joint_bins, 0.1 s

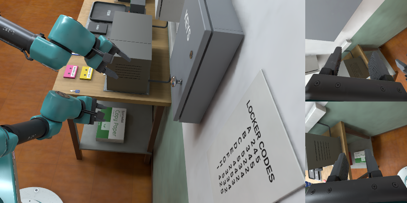R joints -30 15 134 -106 32 -26, 537 -36 275, 74 7 -67, -38 -78 -50, 38. L joints -41 18 96 -51 38 -18, 613 -22 492, 74 -23 -63, -68 -22 -70, 60. Camera 400 -579 1048, 35 53 -77, 90 -41 13

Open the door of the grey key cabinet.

128 128 128 128 128 128 102 127 133 119 132 126 143 163
